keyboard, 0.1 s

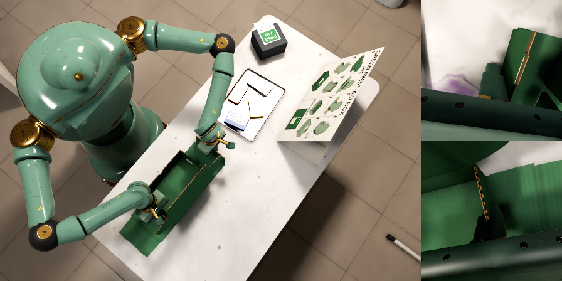R -192 1335 127, 27 94 -23, -64 0 -77, 2. L 3 1337 387, 12 99 -6, -63 3 -78, 0. Base. Camera 2093, -1 95 30, 100 1 0

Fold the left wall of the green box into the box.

R> x2 L> a3 s3
